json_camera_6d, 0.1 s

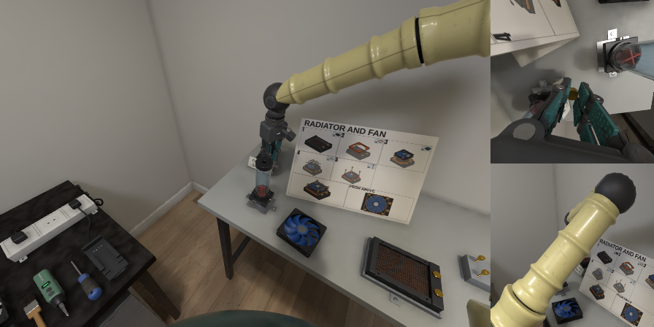R 95 -31 745, -1 73 68, -87 32 -37, 16. Base. Camera 588, 0 -77 -64
{"arm": {"position": [0.095, -0.031, 0.745], "rotation": [0.488, 0.597, -0.637, -0.873, 0.324, -0.366], "gripper": 0.016}, "base": [0.000, 0.000, 0.000]}

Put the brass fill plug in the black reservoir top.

{"arm": {"position": [0.093, -0.046, 0.723], "rotation": [0.811, 0.448, -0.375, -0.584, 0.590, -0.558], "gripper": 0.000}, "base": [0.000, 0.000, 0.000]}
